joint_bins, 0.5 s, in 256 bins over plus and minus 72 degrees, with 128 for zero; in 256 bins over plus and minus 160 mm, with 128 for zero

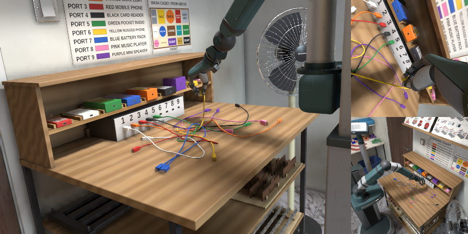R joints -75 49 87 -2 -30, 240 675 902, 34 13 -93, -15 98 8, 6, tips 15 37 125, 24 57 126, 7 59 126. Torso joints 645. Base. Camera -750 6 1117, 75 61 -25, 61 -79 -8

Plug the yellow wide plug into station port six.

127 138 123 122 129 0 127 126 128 128 128 128 128 129 128 128 128 128 128
